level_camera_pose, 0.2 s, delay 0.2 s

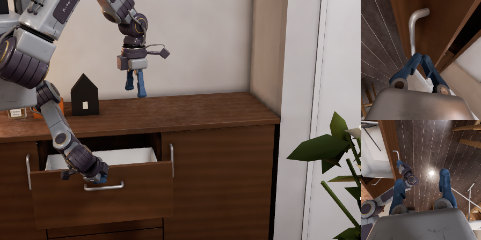R -126 367 1330, 0 100 0, 48 0 -88, 72. L -256 696 1458, 23 70 67, 5 -70 71, 0. Base. Camera 1432, 0 33 95, 100 1 0
R468592582500600500548500412072 L436674614523570567505430571000 B500500500

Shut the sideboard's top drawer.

L433676632524571567505431572000
